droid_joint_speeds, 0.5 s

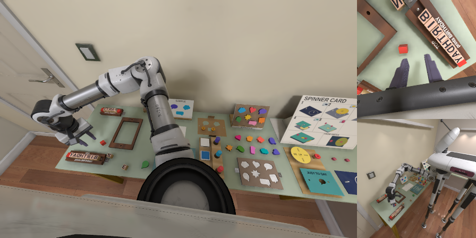R joints -18 103 -102 101 -80 76 57, 441 472 74, 1 0 -100, -87 50 0, 33. Torso joints 524. Base. Head 7 54. Camera 242 9 608, 58 7 -81, 12 -99 0

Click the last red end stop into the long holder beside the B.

[0.14, -0.01, -0.05, 0.12, -0.05, -0.07, 0.16, 0.70, 0.000, 0.000, 0.000, 0.000, 0.00, 0.00]
